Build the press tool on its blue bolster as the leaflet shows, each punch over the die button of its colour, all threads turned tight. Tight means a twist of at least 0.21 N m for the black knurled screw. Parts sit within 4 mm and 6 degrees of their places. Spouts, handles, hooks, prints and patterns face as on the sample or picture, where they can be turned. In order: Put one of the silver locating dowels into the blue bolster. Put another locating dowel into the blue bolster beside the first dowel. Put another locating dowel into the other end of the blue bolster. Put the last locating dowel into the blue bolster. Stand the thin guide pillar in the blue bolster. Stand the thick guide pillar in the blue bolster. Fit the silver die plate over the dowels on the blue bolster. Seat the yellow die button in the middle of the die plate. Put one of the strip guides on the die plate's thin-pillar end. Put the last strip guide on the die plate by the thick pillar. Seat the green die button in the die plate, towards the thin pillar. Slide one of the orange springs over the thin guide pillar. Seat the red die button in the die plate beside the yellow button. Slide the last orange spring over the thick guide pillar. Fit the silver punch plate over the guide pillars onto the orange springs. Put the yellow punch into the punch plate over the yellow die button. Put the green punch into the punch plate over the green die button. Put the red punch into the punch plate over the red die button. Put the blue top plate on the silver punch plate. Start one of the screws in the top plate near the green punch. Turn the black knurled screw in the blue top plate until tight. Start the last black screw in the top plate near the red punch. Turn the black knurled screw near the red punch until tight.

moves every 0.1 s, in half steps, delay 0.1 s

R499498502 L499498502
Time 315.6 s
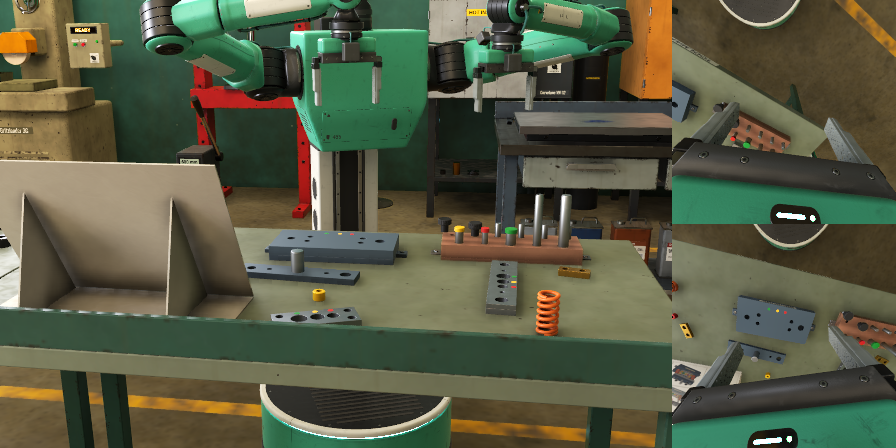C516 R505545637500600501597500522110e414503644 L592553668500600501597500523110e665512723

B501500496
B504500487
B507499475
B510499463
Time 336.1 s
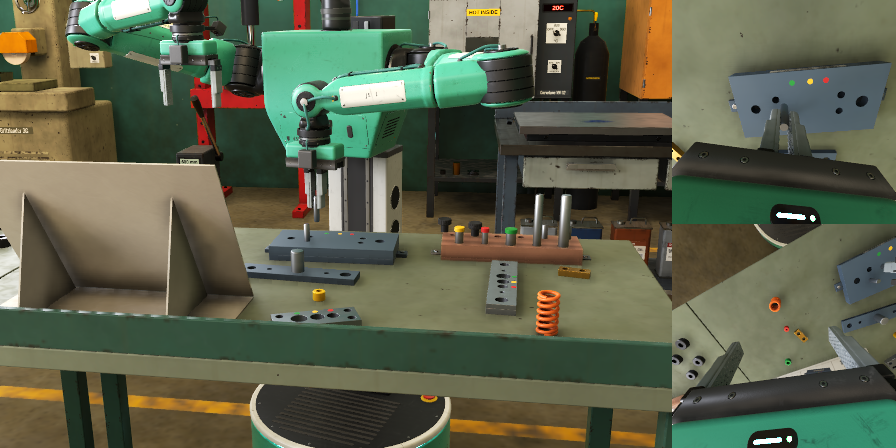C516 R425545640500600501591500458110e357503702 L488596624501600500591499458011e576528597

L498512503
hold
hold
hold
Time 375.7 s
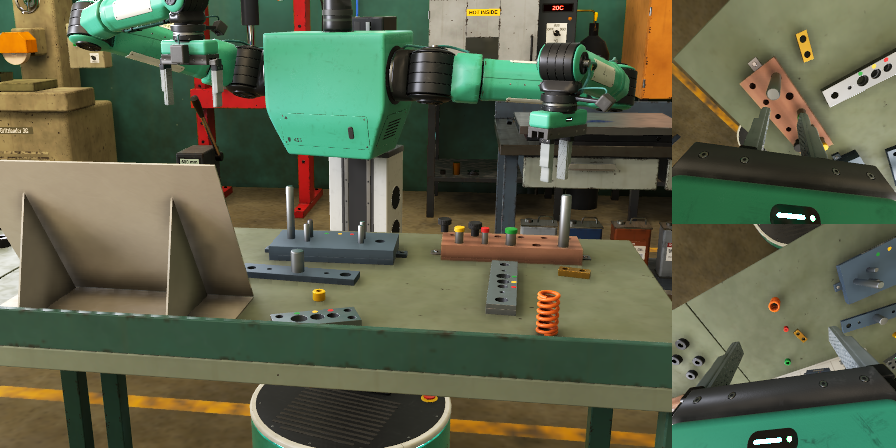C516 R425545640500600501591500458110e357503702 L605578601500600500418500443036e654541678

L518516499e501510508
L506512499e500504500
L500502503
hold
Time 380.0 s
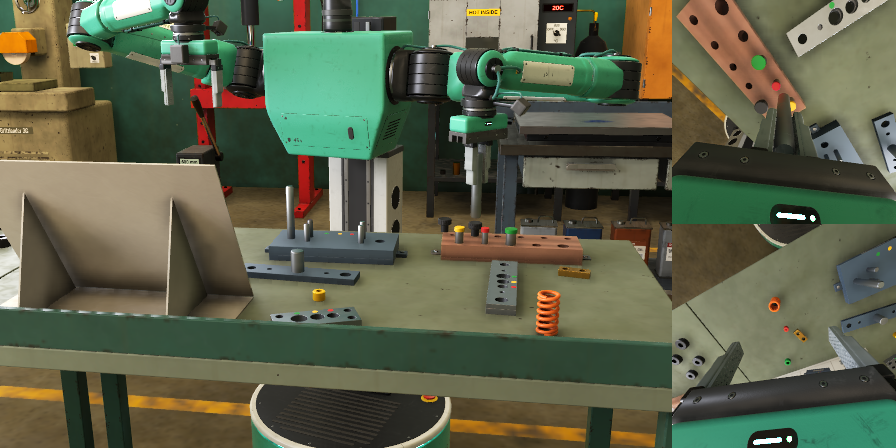C516 R425545640500600501591500458110e357503702 L564580607501600500418500443020e647535654

Re501500498 L392504517e440474402
L392510517e431472403
L394512518e420478404
L397516518e414480409
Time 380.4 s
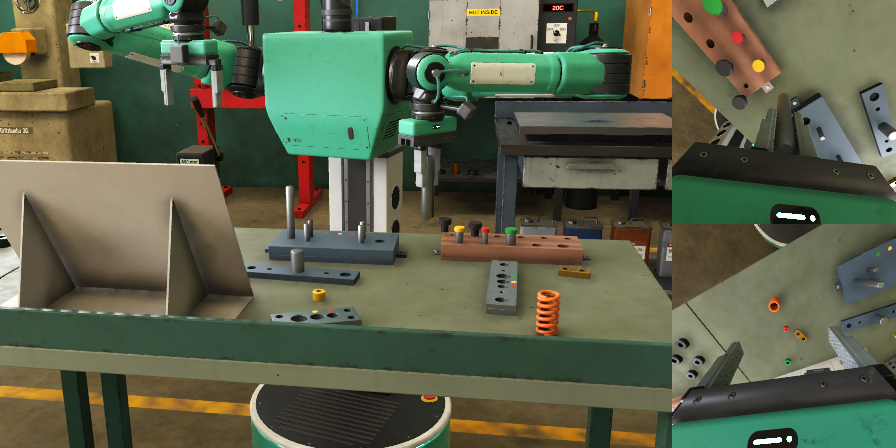C516 R425545640500600501591500458110e357503702 L541582610501600500418500443020e634530633

L409516515
L427514512
L455516508
L481518505
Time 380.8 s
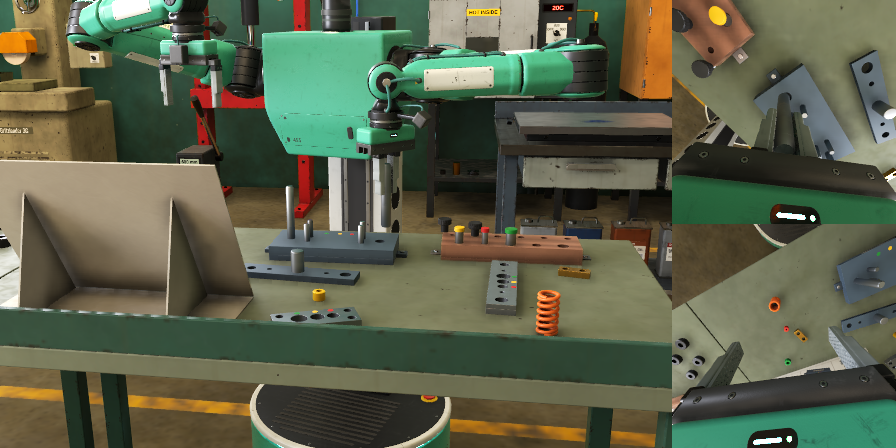C516 R425545640500600501591500458110e357503702 L523586613501600500418500443020e617527616

L495510503
L499500502498500499500
hold
hold
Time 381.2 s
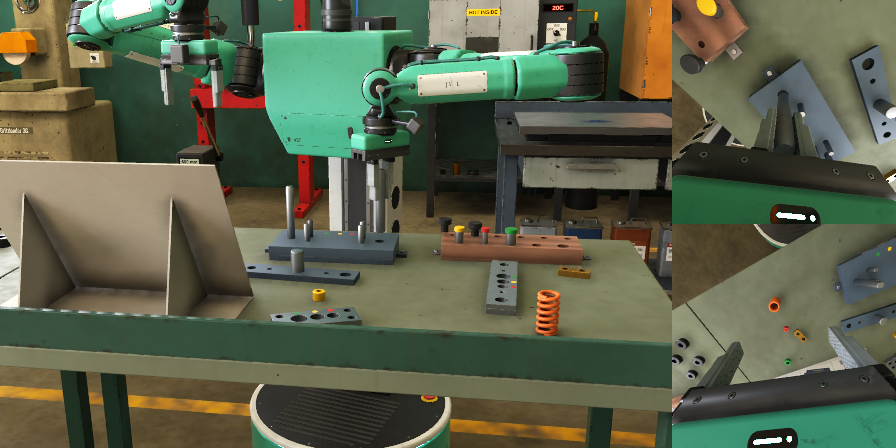C516 R425545640500600501591500458110e357503702 L521589613501600499418500443020e614528614

L500508503
L501518506
L499522507
L498520506
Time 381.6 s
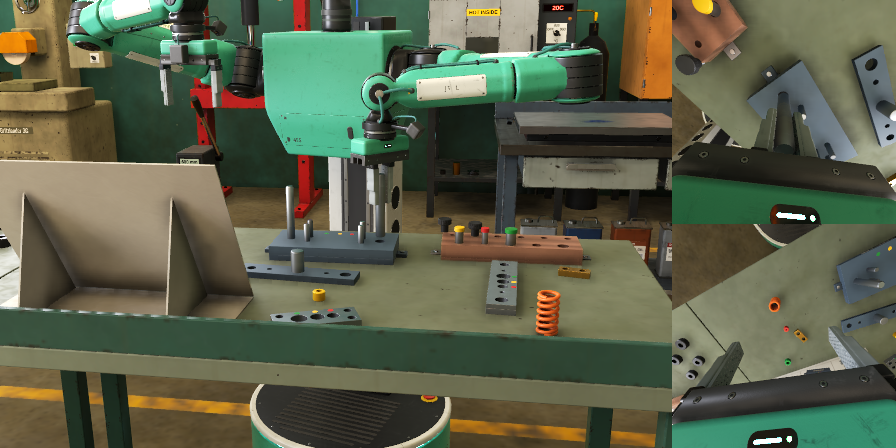C516 R425545640500600501591500458110e357503702 L521592614501600499418500443020e614528614

L499518502
L499516502
L502518501
L502528501
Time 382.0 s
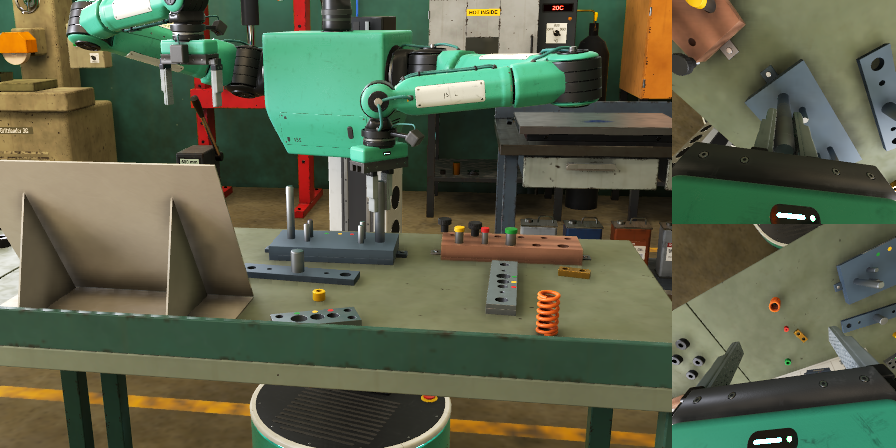C516 R425545640500600501591500458110e357503702 L521595614501600499418500443020e613530613

L500534500
L500540500
L501544498
L503542500
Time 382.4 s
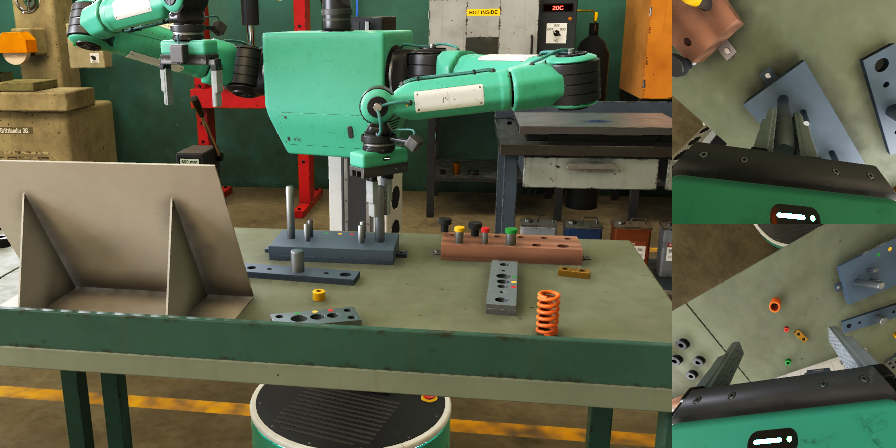C516 R425545640500600501591500458110e357503702 L521598614501600499418501443020e613531613

L502534501
hold
hold
L502522501e500500500
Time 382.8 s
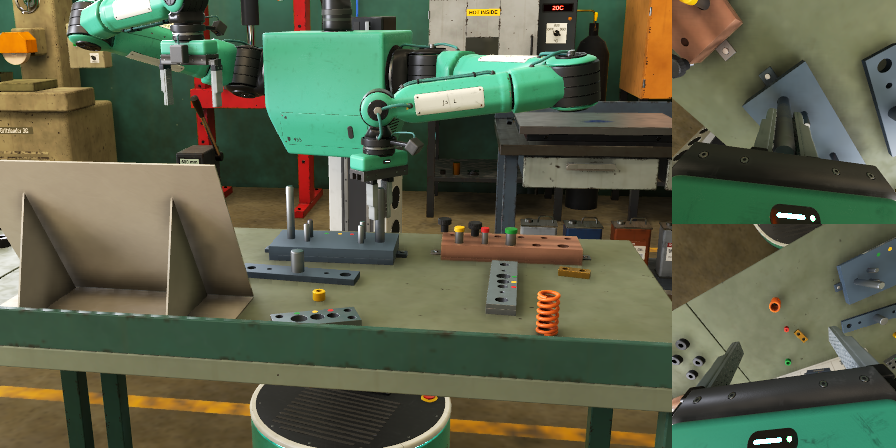C516 R425545640500600501591500458110e357503702 L521599614501600499418501443020e613532613

L502512501
L502506501
L502502501500498503510
L502500501500498503508
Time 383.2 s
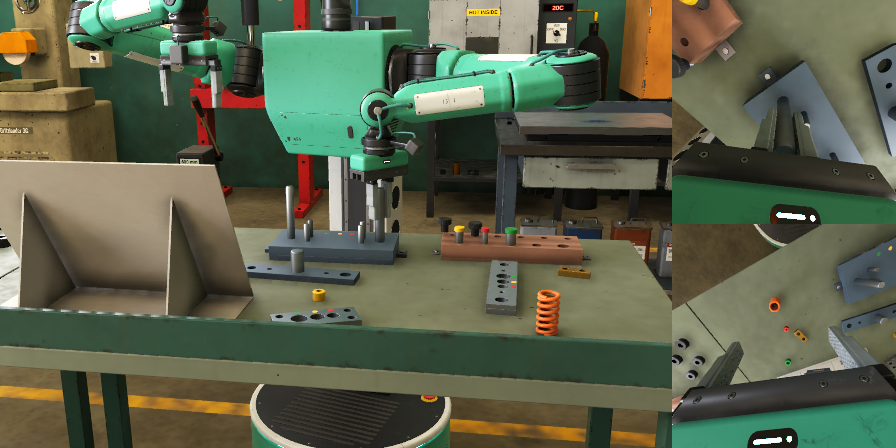C516 R425545640500600501591500458110e357503702 L521599614501600500418501443021e613531613

L500498503
hold
hold
hold
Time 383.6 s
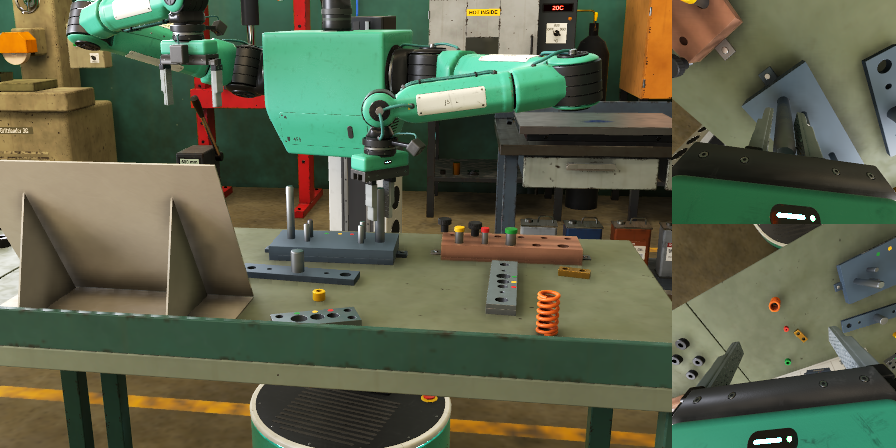C516 R425545640500600501591500458110e357503702 L521599614500600500419500442028e613531613

hold
hold
hold
L500500503
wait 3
L500484503
L500468503
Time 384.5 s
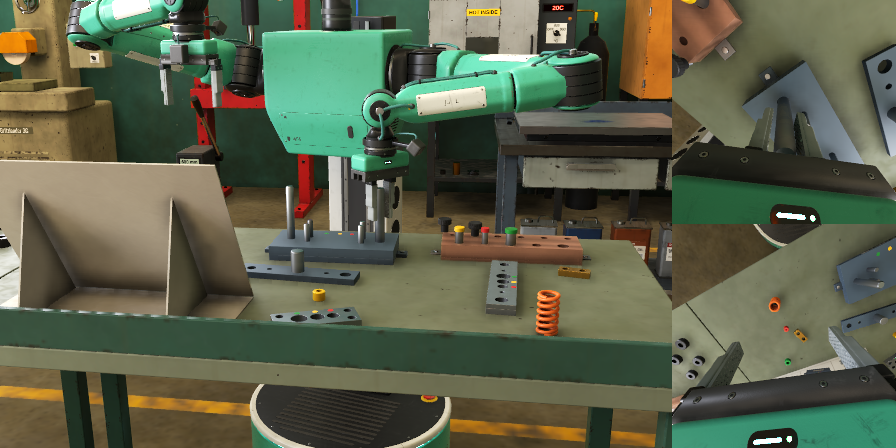C516 R425545640500600501591500458110e357503702 L521599614500600500419500442028e614531613

L500442503
L499424502
L496428492500496500500
L491446475500490500500
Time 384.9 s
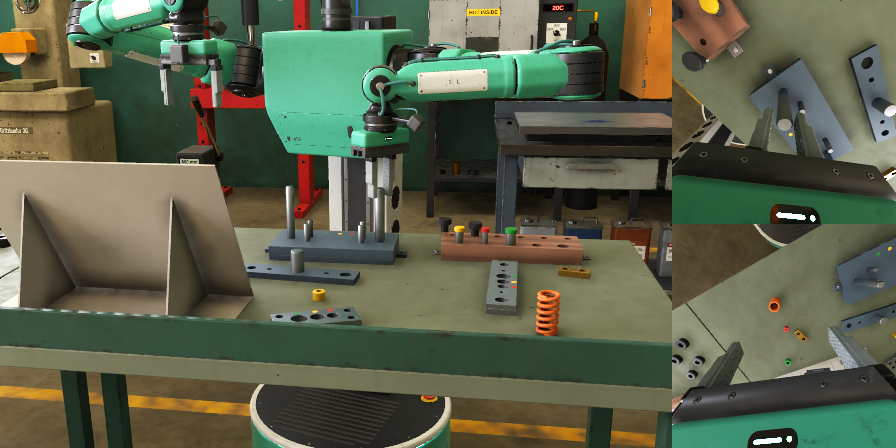C516 R425545640500600501591500458110e357503702 L521586614500600499419500442028e614527614

L482470448500480500500e476486486
L474492423500470500540e468486480
L469510410500466500540
L467520403500464500540
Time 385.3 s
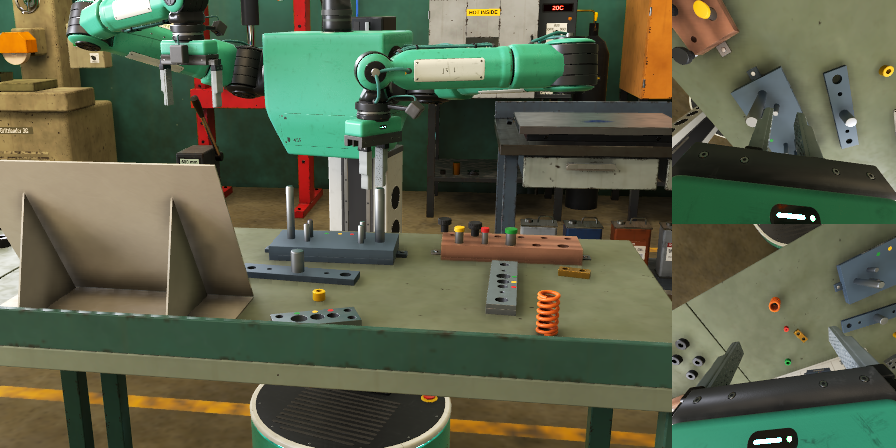C516 R425545640500600501591500458110e357503702 L516581600500600500430500428038e610524612

L467530403500462500529
L469536404499462502500
L467536403497462500500e444510471
L467536403497462500500e437508471
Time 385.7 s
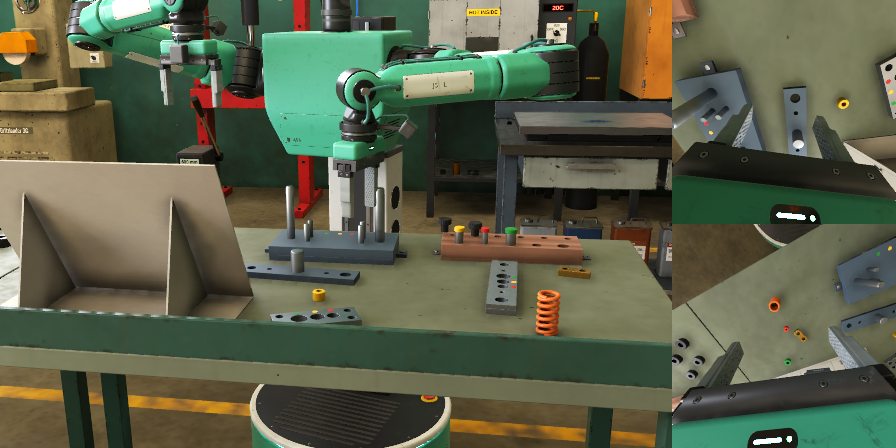C516 R425545640500600501591500458110e357503702 L509588578500600501454501411078e600526606

L467536403499462502500
L469538404499462502500
L469536404497462500500
L469536404498462499500
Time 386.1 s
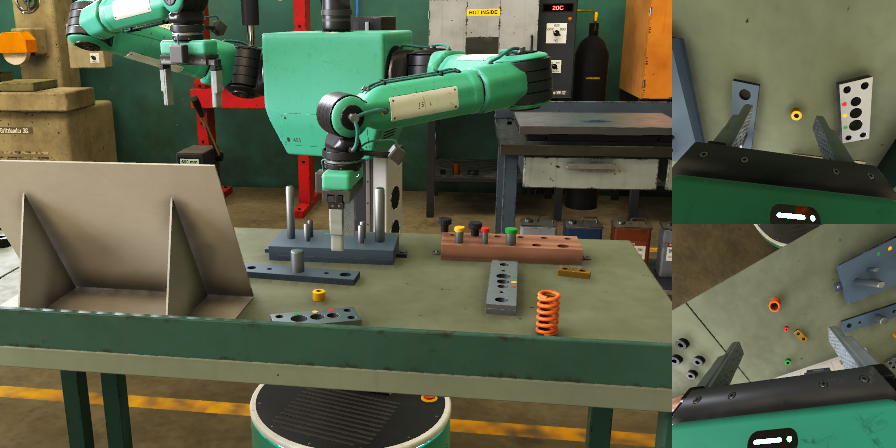C516 R425545640500600501591500458110e357503702 L502596556500600500481500402078e586529600

L469536404500464500500e409524480
L467536406497464500500e404520483
L471534417497466500500
L478530431497472500500
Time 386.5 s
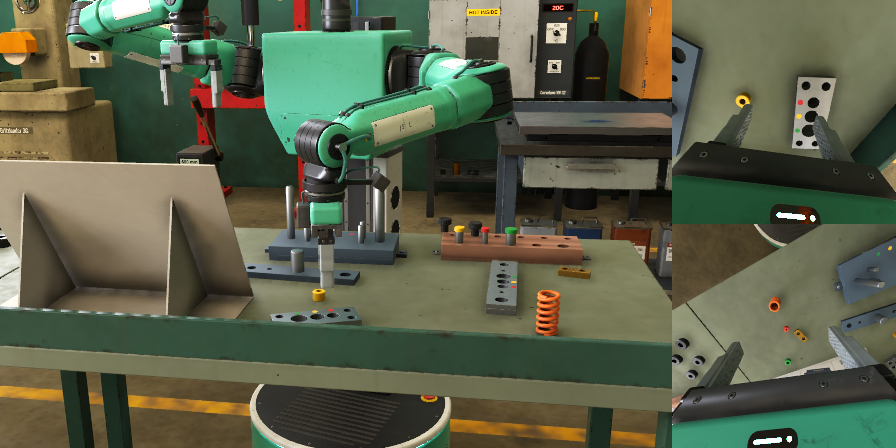C516 R425545640500600501591500458110e357503702 L495604535500600501509501400078e568534595

L486528456497484500500
L495526481497492500500
L501516496
hold
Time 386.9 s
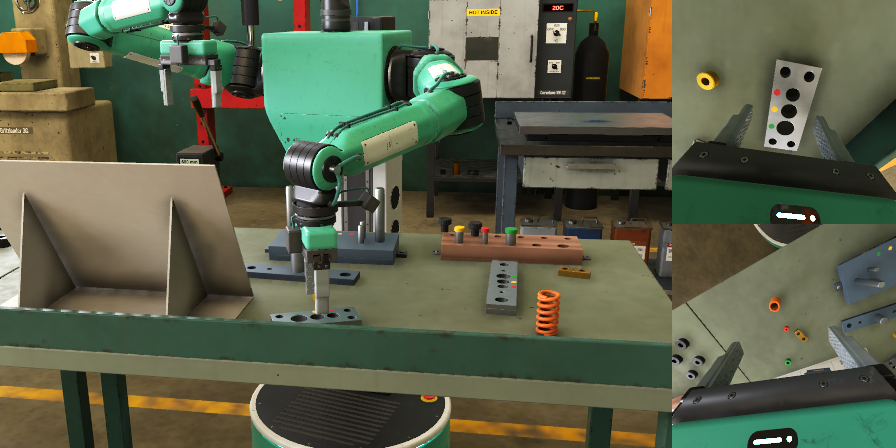C516 R425545640500600501591500458110e357503702 L492610526500600500521500402078e555539595

L500498503
hold
L500500503
L500506500
L499512494
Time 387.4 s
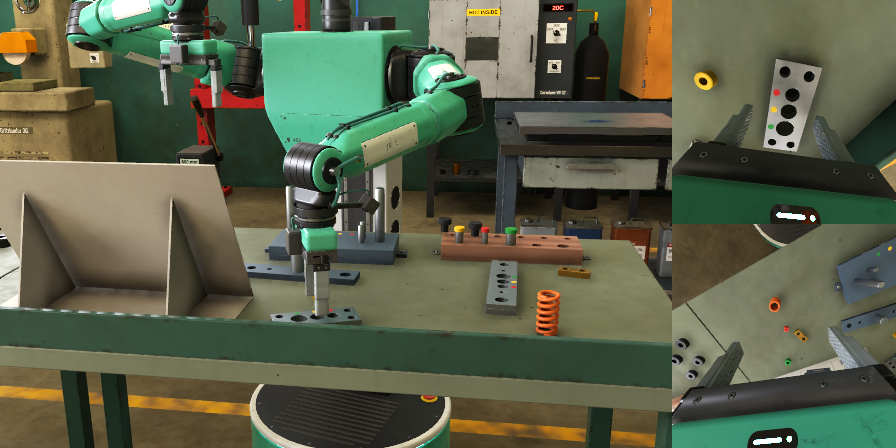C516 R425545640500600501591500458110e357503702 L492611526500600500520500402078e555539595

L498522493500502500500
L499530494
L500528497500500500500
L500518500
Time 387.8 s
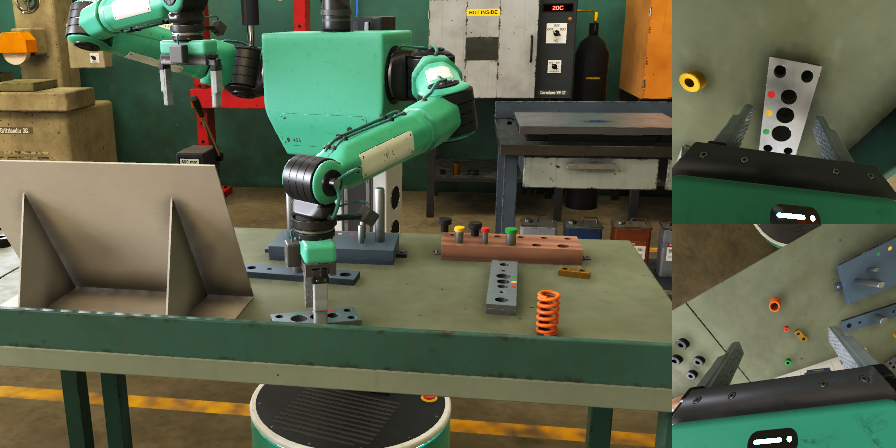C516 R425545640500600501591500458110e357503702 L491616525500600500520500402078e551543595

L500508503
hold
hold
L502498504500500500460
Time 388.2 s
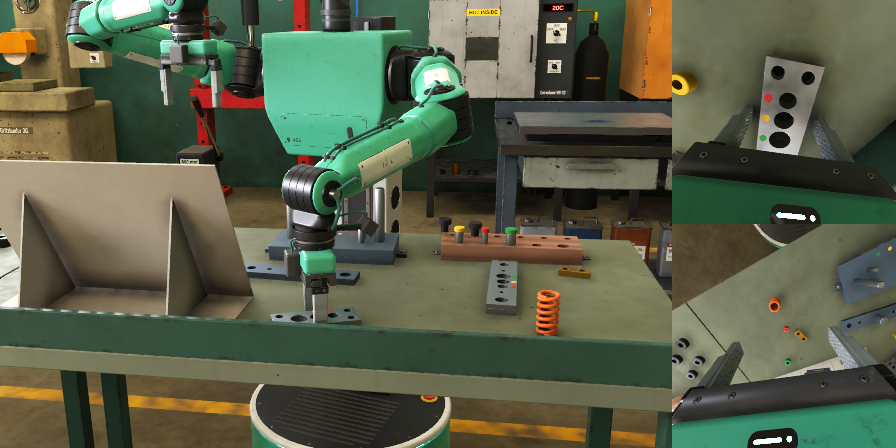C516 R425545640500600501591500458110e357503702 L491619524500600500520500402078e550544595

L502498504500500500460
L500498503500500500460
L502496501500500500460
L502496501500500500490
L500496503500500500490
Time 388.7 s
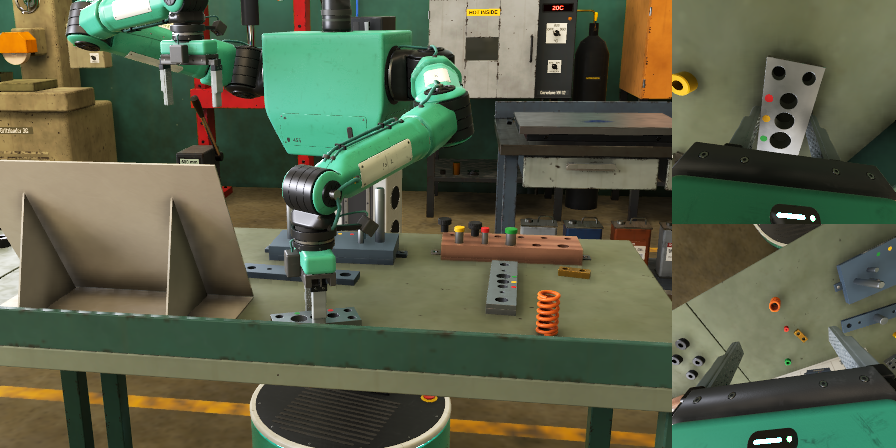C516 R425545640500600501591500458110e357503702 L491619524500600500520500402056e550544595

L500496503500500500490
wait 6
L502494504
hold
hold
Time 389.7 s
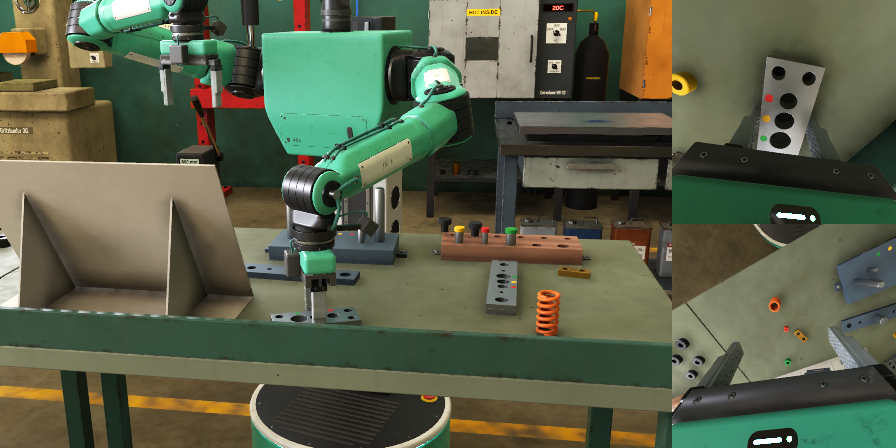C516 R425545640500600501591500458110e357503702 L491619524500600500520500402056e550544595

hold
L501482506
L503468510
L503452525500502500500e524472499
L503442548500506500500e542460498
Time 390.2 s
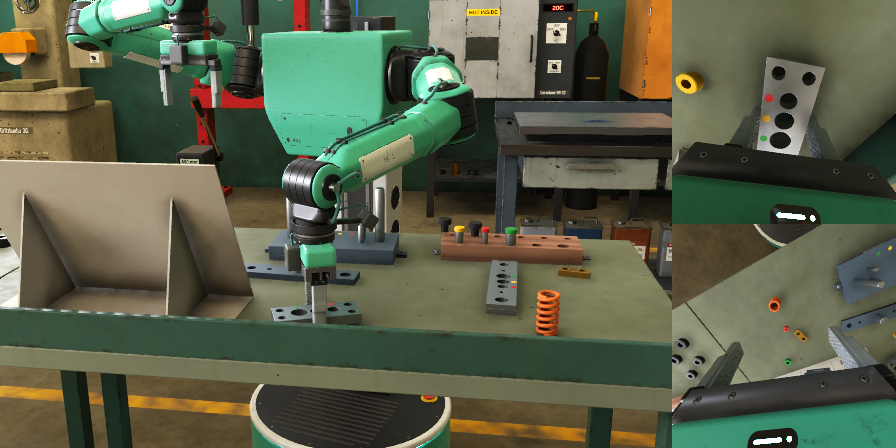C516 R425545640500600501591500458110e357503702 L491615525500600500520500402056e552543595

L505442575500510500500
L506450593500512500500
L508456600500512500500
L507456602500512500500e558472510
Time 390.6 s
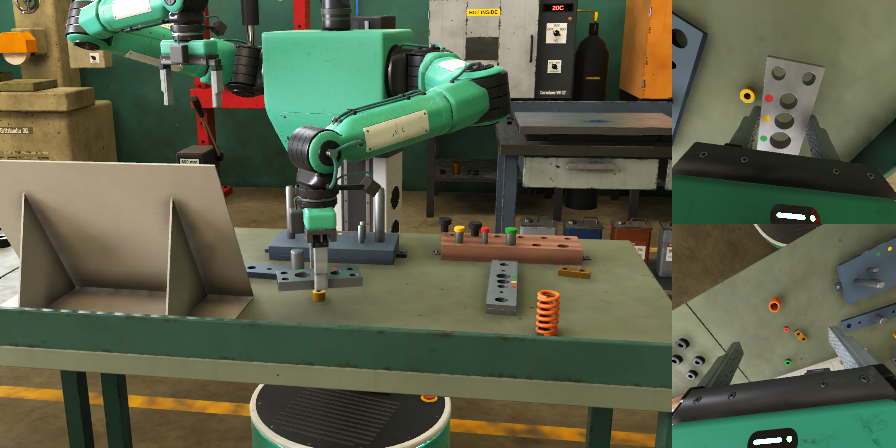C516 R425545640500600501591500458110e357502702 L493605542500600500512500401056e567535595

L507456602500512500500e547474509
L505454603501512498500e543480511
L505452603501512498500e535478510
L507456602500512500500e533480510
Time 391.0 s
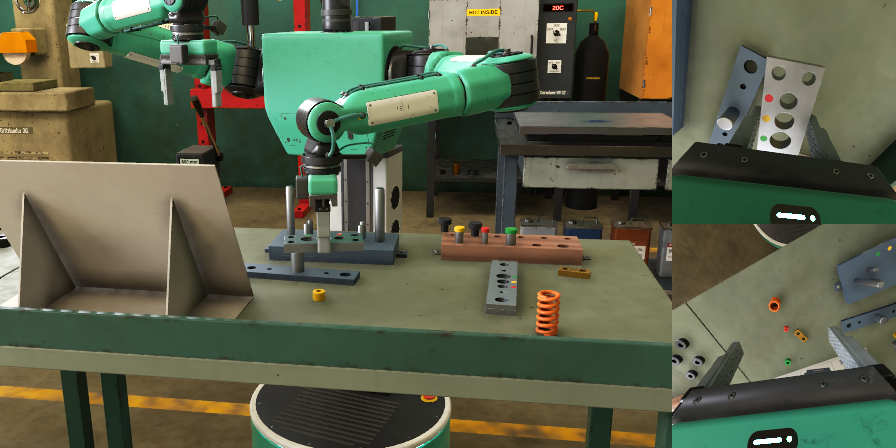C516 R425545640500600501591500458110e357503702 L494597564501600500503500400056e580529598

L507456602502512501500e530480511
L505456603502512501500e525482510
L507454602500512500500e517482508
L507456602501512498500e511484506
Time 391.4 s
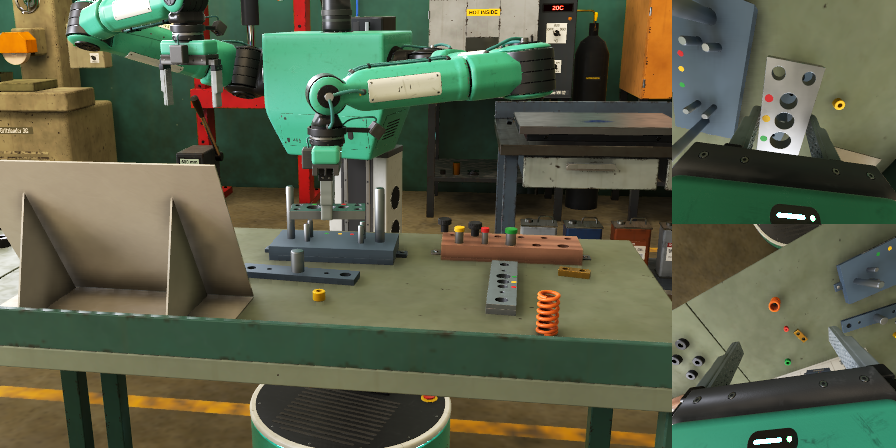C516 R425545640500600501591500458110e357503702 L496588586500600500494500400056e588525600

L505456601501512498500e509482505
L503460596500512500500e500484503
L504472579500510500500e499486502
L504490559500506500500e497492500
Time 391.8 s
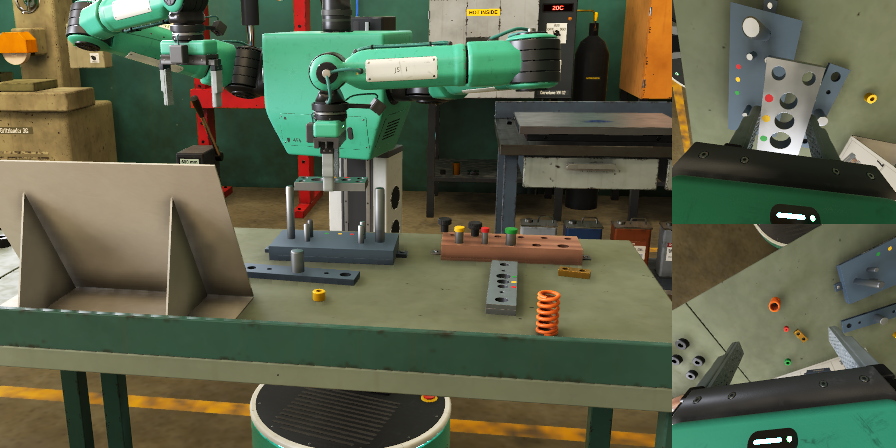C516 R425545640500600501591500458110e357503702 L497580607501600499485500401056e590521602

L501518534500504500500e492508497
L500542516e497522495
L500560503e492530494
L502566501e489534494
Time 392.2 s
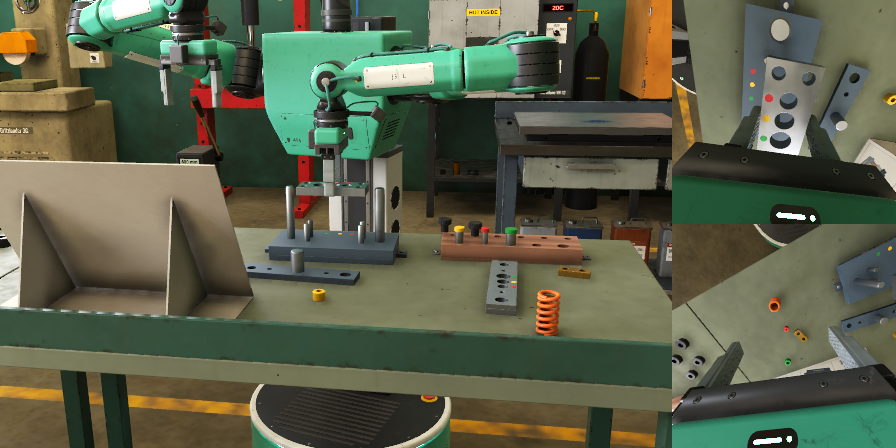C516 R425545640500600501591500458110e357503702 L498587613501600500483500401056e590522602

L500552503e491526495
L500532503500500500500e497516498
L500510503
hold
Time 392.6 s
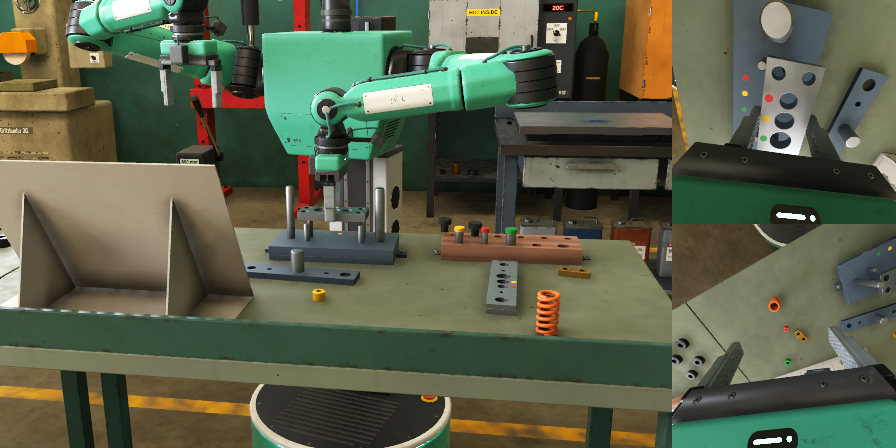C516 R425545640500600501591500458110e357503702 L498598613501600500483500401056e589528601

hold
hold
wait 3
L499496502
hold
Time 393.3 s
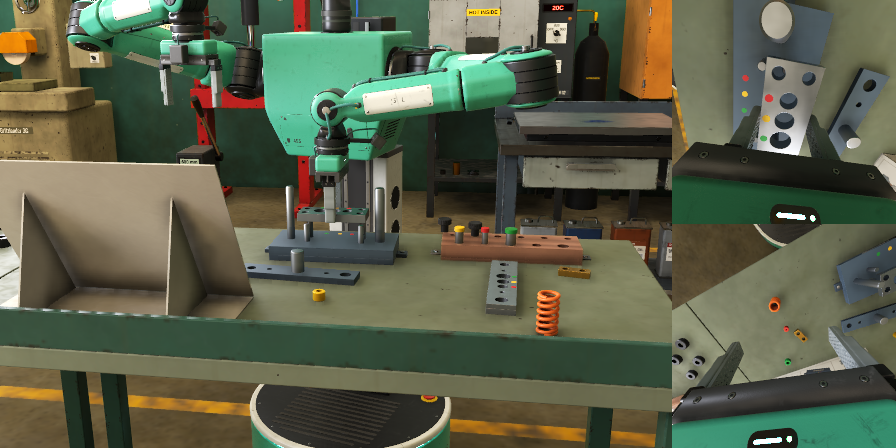C516 R425545640500600501591500458110e357503702 L498598613501600500483500401056e589528601

hold
hold
L503494512
L504496521
L504500524
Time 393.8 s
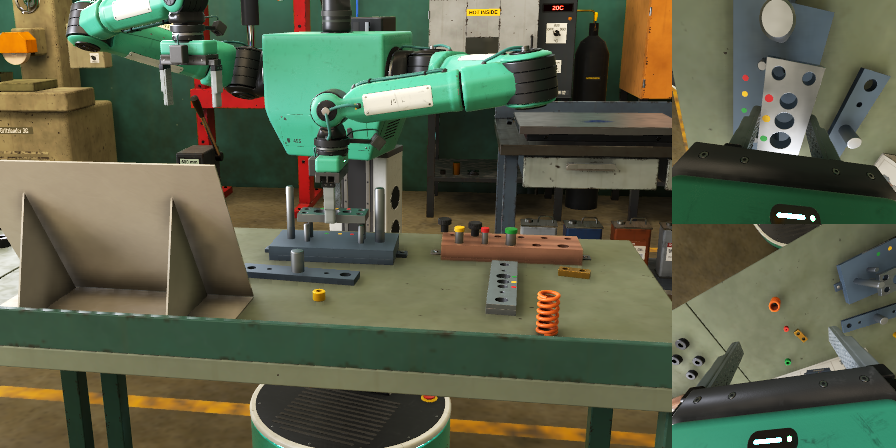C516 R425545640500600501591500458110e357503702 L498599614501600500483500401056e589529601

L504504524
L502508517
L501508508
L499506504
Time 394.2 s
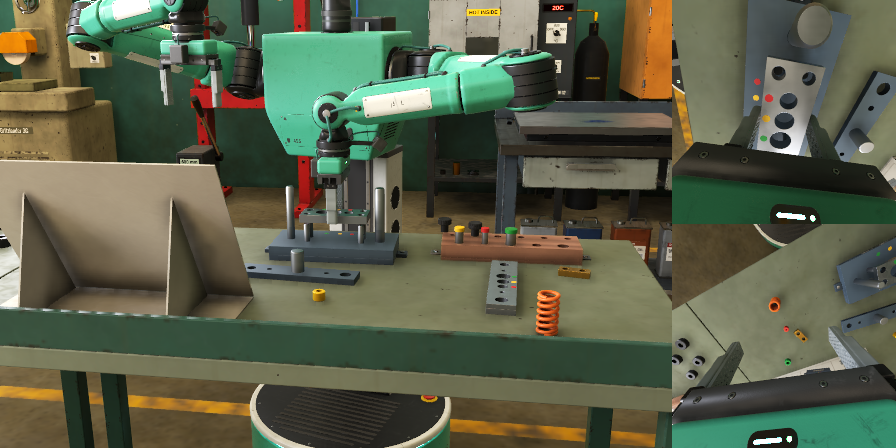C516 R425545640500600501591500458110e357503702 L499601618501600500483500401056e589530601

L500504503
hold
L503498502
hold
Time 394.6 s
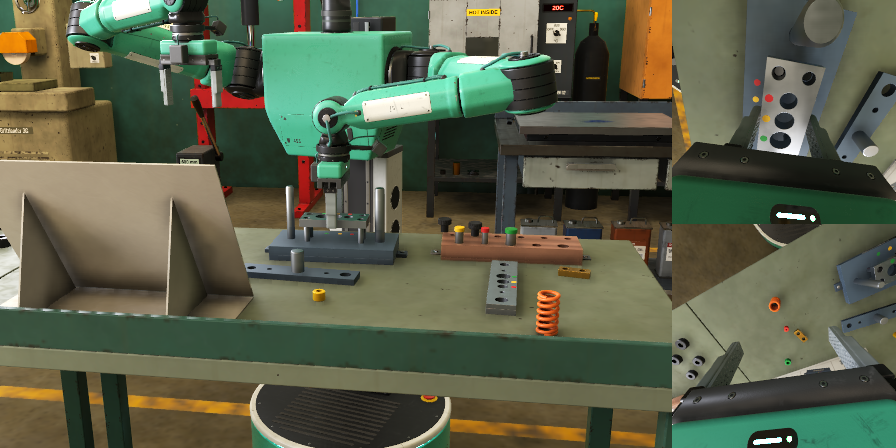C516 R425545640500600501591500458110e357503702 L498603618500600500483500401056e589531600

hold
L503508502
L503518502
L503524502
